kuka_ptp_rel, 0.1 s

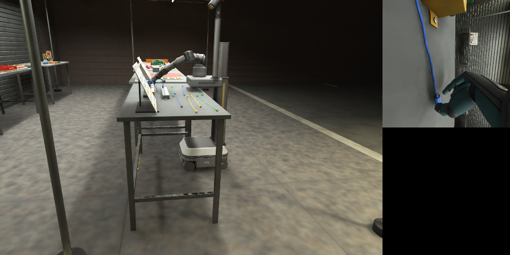R joints 115 -79 114 117 144 23 -120, 533 -51 842, 15 -62 -77, 97 23 0, 13, tips 13 21 104, 13 57 105, 5 37 62. Torso joints 576. Base. Camera 526 2427 1203, -15 -94 -31, -99 15 2

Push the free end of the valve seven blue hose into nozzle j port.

PTP_REL {A1 0.23, A2 0.02, A3 0.45, A4 -0.07, A5 1.09, A6 -0.12, A7 -1.09}
